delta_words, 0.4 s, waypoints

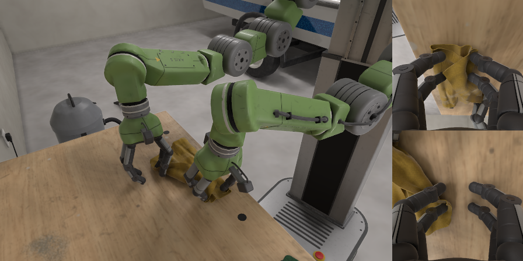R -123 464 490, 10 98 -19, -90 0 -44, 33, tips 18 -24 146, 18 25 146, -18 24 146, -18 -24 146. L 19 462 442, -16 95 26, -86 0 -52, 35, tips 18 25 146, 18 -25 146, -18 -25 147, -18 25 147. Camera 1364, -1 58 82, 100 3 0

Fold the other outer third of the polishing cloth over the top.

R right 5 away 3 close 16t500509500i500493500m500491500r500507500 L right 0 open 1i500499500m500500500r500500500
